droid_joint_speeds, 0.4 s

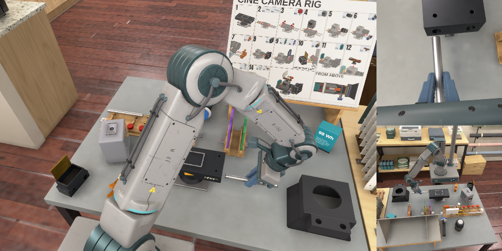R joints 22 37 -32 109 37 67 -166, 389 -256 77, 0 44 -90, 100 0 0, 14. Torso joints 580. Base. Camera -112 -196 795, 68 18 -71, 23 -97 -2

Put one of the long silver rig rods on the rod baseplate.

[-0.02, -0.01, 0.00, 0.02, 0.00, -0.01, 0.02, 1.00, 0.000, 0.000, 0.000, 0.000]
